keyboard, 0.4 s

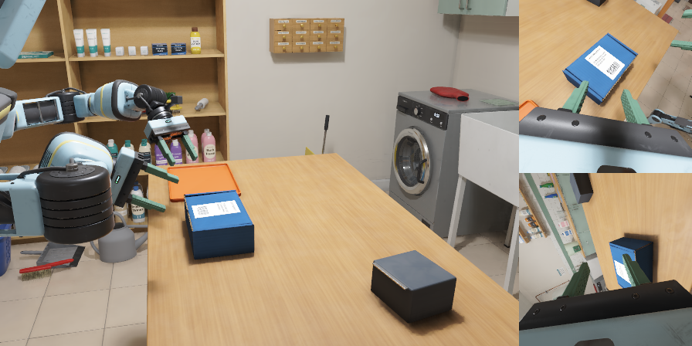R -201 385 938, 86 46 21, -45 89 -11, 60. L -208 396 1210, 49 67 -56, -75 -1 -66, 60. Base. Camera 573, 0 34 94, 100 0 0

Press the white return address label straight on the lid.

esc
